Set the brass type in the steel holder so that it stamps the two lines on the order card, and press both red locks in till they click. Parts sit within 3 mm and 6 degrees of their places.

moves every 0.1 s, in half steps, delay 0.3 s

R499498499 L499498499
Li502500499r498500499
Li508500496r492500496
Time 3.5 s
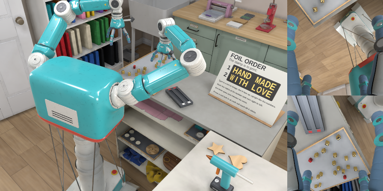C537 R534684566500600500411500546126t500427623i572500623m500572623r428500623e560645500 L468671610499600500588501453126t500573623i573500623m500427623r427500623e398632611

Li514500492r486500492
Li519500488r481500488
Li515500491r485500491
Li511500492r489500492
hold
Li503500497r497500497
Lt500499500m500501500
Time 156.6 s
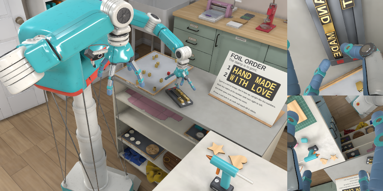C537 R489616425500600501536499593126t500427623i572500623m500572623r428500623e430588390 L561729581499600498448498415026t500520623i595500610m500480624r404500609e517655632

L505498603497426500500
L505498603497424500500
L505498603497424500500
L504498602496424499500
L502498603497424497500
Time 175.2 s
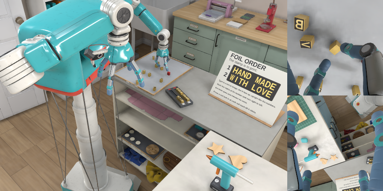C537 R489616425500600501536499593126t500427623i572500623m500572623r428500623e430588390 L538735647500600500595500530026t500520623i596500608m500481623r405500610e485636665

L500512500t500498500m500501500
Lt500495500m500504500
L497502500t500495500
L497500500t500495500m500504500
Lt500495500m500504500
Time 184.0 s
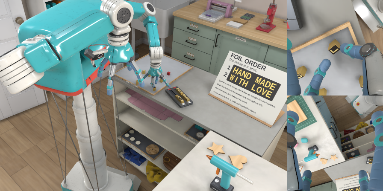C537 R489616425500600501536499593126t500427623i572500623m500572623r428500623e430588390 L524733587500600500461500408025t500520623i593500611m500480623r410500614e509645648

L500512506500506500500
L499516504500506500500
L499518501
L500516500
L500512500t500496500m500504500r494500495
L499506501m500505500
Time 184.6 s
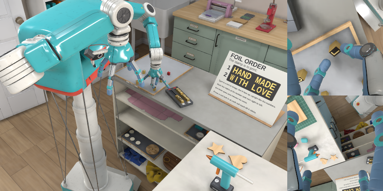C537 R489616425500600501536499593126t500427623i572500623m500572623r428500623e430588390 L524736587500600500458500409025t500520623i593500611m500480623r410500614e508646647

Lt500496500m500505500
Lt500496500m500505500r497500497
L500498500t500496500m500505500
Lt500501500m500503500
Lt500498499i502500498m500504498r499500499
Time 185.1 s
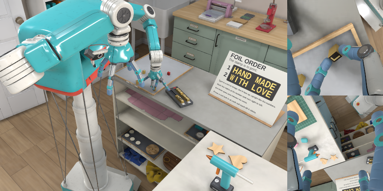C537 R489616425500600501536499593126t500427623i572500623m500572623r428500623e430588390 L524739587499600500458500409018t500516623i593500611m500484623r405500610e508648646

Li501500499m500504497r499500500
Lt500495498m500505497
Li501500499r501500500
L497494500t500496499i501500499r502500502
L497490500r504500503
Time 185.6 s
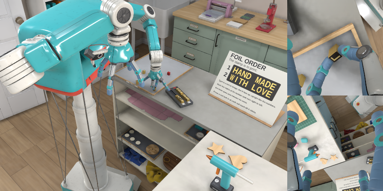C537 R489616425500600501536500593126t500427623i572500623m500572623r428500623e430588390 L524739587500600500458500409015t500515623i592500612m500487623r407500611e508648646

L500484500
L500478500r502500501
L499474501
L500470500500498500500
L506468497500484500500
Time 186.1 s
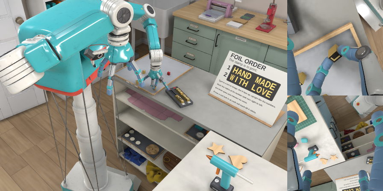C537 R489616425500600501536500593126t500427623i572500623m500572623r428500623e430588390 L524737587500600500458500409014t500514624i590500614m500486623r411500614e508647647

L511468495500468500500
L517472489500456500500t500496498i502500498m500504499r501500501
L523476486500450500500
L526482484500446500500
L529486484500442500500
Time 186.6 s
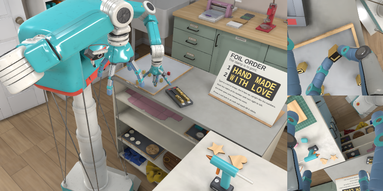C537 R489616425500600501536500593126t500427623i572500623m500572623r428500623e430588390 L526730586500600500473500404014t500514624i590500614m500486623r410500613e509644648

L530490482500436500500
L530494482500434500500
L529496484500432500500
L529498484500430500500
L530498482500430500500e510518479
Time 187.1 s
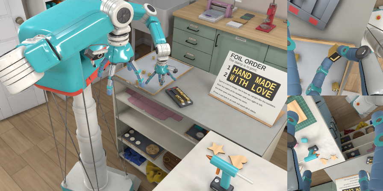C537 R489616425500600501536499593126t500427623i572500623m500572623r428500623e430588390 L534726582500600500528500404015t500514623i588500615m500486624r411500614e510647645

L530496482500430500500
L530496482500428500500
L529498484500428500500
L529500484500432500500
L529502484500434500500
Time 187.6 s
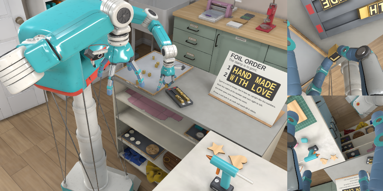C537 R489616425500600501536499593126t500427623i572500623m500572623r428500623e430588390 L542726577500600500581500442015t500514623i588500615m500486624r411500614e512652640

L530504482500436500500
L529506484500440500500
L523508486500444500500t500497499m500506498
L517510489500448500500
L511510492500454500500
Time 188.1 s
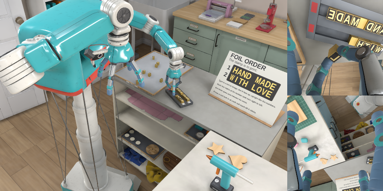C537 R489616425500600501536499593126t500427623i572500623m500572623r428500623e430588390 L551727572500600500600500502015t500514623i588500615m500486624r411500614e514658633

L507510496500462500500
L503508500501478499500
hold
L497500500500498500500
hold
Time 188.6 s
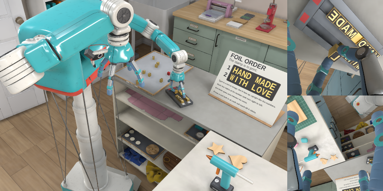C537 R489616425500600501536499593126t500427623i572500623m500572623r428500623e430588390 L555731570500600500590500543014t500514624i588500615m500486624r411500614e514663628

hold
hold
L499504501
L499510501
L497514500
L499514499
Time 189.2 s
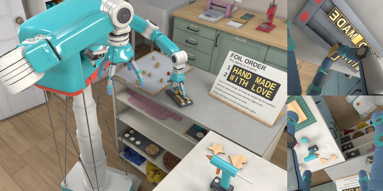C537 R489616425500600501536499593126t500427623i572500623m500572623r428500623e430588390 L555731569500600500590500545014t500514624i588500615m500486624r411500614e514664628

L499514499
L500512500
L499508501
L499506501
L500502497
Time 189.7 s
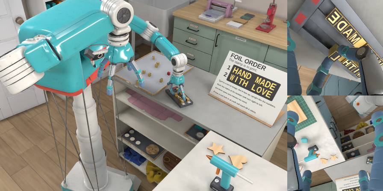C537 R489616425500600501536499593126t500427623i572500623m500572623r428500623e430588390 L555736569500600500590500545014t500514624i588500615m500486624r411500614e513666626

hold
L500498497
hold
hold
L499498501
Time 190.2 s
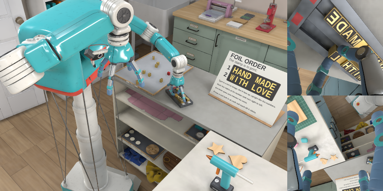C537 R489616425500600501536499593126t500427623i572500623m500572623r428500623e430588390 L555738569500600500590500545014t500514624i588500615m500486624r411500614e513667625

hold
hold
Lt500497499i503500497m500504498
Lt500499499i501500499m500501499
Lt500501500i501500500m500499500
L499498499t500502500m500498500
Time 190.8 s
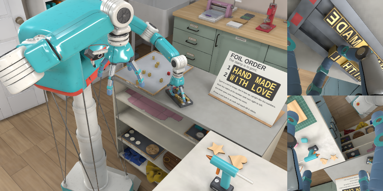C537 R489616425500600501536499593126t500427623i572500623m500572623r428500623e430588390 L555738569500600500590500545014t500514624i588500615m500486624r411500614e513667625

Lt500504500m500497500
Lt500504500m500496500
Lt500502500i502500498r498500499
Li505500496m500498499r495500497
L499496501i506500495m500500499r495500496
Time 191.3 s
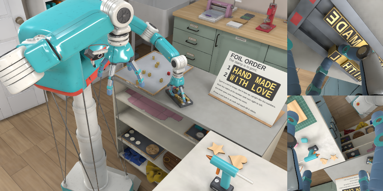C537 R489616425500600501536499593126t500427623i572500623m500572623r428500623e430588390 L555738569500600500590500545019t500517624i588500615m500484624r411500614e513667625

L499486501i506500495r496500496
L497474503500498500500
L490466507500488500500r498500498
L476464515500476500500t500501499m500498500
L456470526500466500500i501500499r496500496
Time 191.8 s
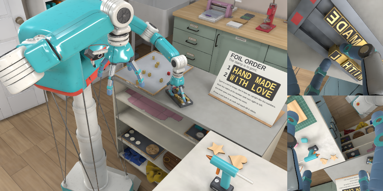C537 R489616425500600501536499593126t500427623i572500623m500572623r428500623e430588390 L555737569500600500590500544023t500519624i594500611m500482623r408500612e513666625

L440480538500458500500
L426490547499454501500
L416496551500452503500
L414498552501450501500
L414498552500448500500
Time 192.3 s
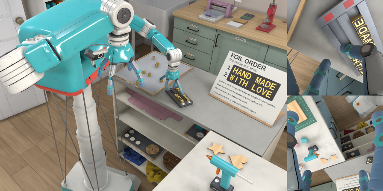C537 R489616425500600501536499593126t500427623i572500623m500572623r428500623e430588390 L546730574501600500576499565026t500520623i596500609m500480623r408500612e508664635

L414498552500448500500
L413498553501448501500
L414496552500448500500
L416498551500450500500e426470547
L423502547500454500500
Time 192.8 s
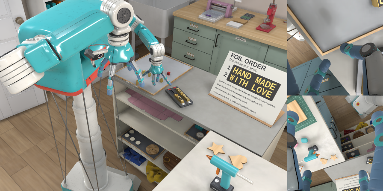C537 R489616425500600501536499593126t500427623i572500623m500572623r428500623e430588390 L523730588500600500538500593026t500520623i596500608m500480623r408500612e489663651

L436506540500458500500e423488524
L451510530501464501500e418510510
L463514522501470501500e425520497
L477514514500482500500e445520492
L490512507e469516494
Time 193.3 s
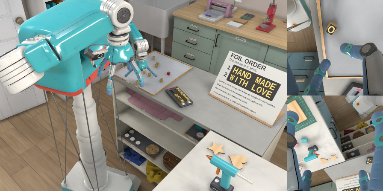C537 R489616425500600501536499593126t500427623i572500623m500572623r428500623e430588390 L502730601501600500493500600026t500520623i596500608m500480623r408500612e468657662

Le489510494
hold
hold
hold
L499504499500498500500
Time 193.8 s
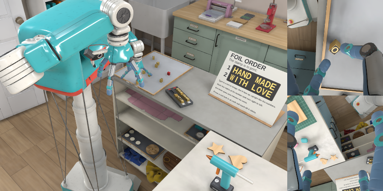C537 R489616425500600501536500593126t500427623i572500623m500572623r428500623e430588390 L497734604500600500479500598026t500520623i596500608m500480623r408500612e456661661

L499512499e486518488
L500518500500498500500e480524485
L499518501e483520486
L499514501e490514490
L500510500t500497500m500505500
L500506500t500496500
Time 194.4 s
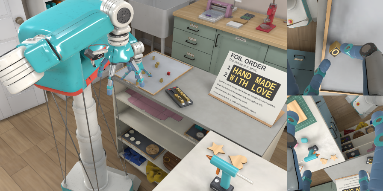C537 R489616425500600501536500593126t500427623i572500623m500572623r428500623e430588390 L497736604500600500478500598026t500520623i596500608m500480623r408500612e453664659

L500502500m500506500
Lt500496500m500506499
Lt500496500m500506499
Lt500496500m500501499
Lt500498499i499500501m500504498r497500497
